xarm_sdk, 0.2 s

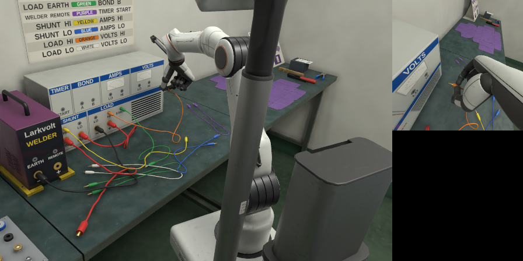R 767 -52 177, 26 30 -92, 41 -90 -17, 0, tips 25 53 154, 27 78 156, 9 64 89, -14 62 78, -31 60 71. Base. Camera -440 486 717, 75 -44 -49, -47 -88 8
arm.set_servo_cartesian([767.2, -52.2, 177.1, -169.3, -20.8, 20.7])
arm.set_gripper_position(0)
arm.move_thumb(25.1, 52.9, 154.0)
arm.move_index(26.5, 78.0, 156.4)
arm.move_middle(9.0, 64.2, 88.6)
arm.move_ring(-14.3, 61.7, 78.4)
arm.move_little(-31.5, 59.6, 71.2)
base.move(0.0, 0.0, 0.0)

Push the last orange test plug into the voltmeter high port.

arm.set_servo_cartesian([784.5, -43.4, 176.1, -169.3, -20.7, 21.2])
arm.set_gripper_position(3)
arm.move_thumb(26.9, 63.2, 148.9)
arm.move_index(28.1, 68.8, 151.2)
arm.move_middle(9.1, 64.1, 88.7)
arm.move_ring(-14.7, 61.9, 78.6)
arm.move_little(-31.0, 60.1, 71.0)
